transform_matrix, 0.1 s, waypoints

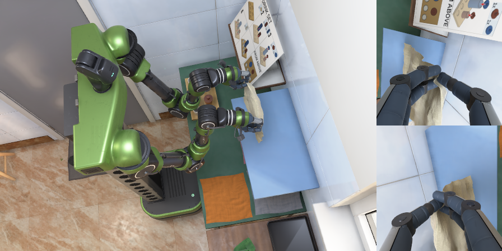R 551 -140 598, 61 -8 -79, -78 12 -62, 0, tips 0 -2 143, 12 -2 145, -12 5 147. L 551 76 599, 61 9 -79, 78 13 61, 0, tips 0 5 142, 12 -6 145, -12 -6 144. Base. Camera 350 -612 1825, -6 40 -91, 98 -16 -13
right matrix: -0.147 -0.776 0.613 0.551 -0.989 0.122 -0.082 -0.140 -0.011 -0.619 -0.786 0.598; gripper: 0.000; thumb: 0.000 -0.002 0.143; index: 0.012 -0.002 0.145; middle: -0.012 0.005 0.147
left matrix: -0.152 0.779 0.609 0.551 0.988 0.126 0.086 0.076 -0.009 0.615 -0.789 0.599; gripper: 0.000; thumb: 0.000 0.005 0.142; index: 0.012 -0.006 0.145; middle: -0.012 -0.006 0.144
base: 0.000 0.000 0.000

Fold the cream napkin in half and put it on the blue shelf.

right matrix: -0.141 -0.784 0.604 0.563 -0.990 0.118 -0.077 -0.142 -0.011 -0.609 -0.793 0.568; thumb: 0.000 0.021 0.129; index: 0.012 -0.019 0.135; middle: -0.012 -0.017 0.135
left matrix: -0.157 0.786 0.599 0.564 0.988 0.129 0.089 0.076 -0.007 0.605 -0.796 0.567; thumb: 0.000 -0.012 0.133; index: 0.012 0.009 0.137; middle: -0.012 0.008 0.137
base: 0.000 0.001 0.000
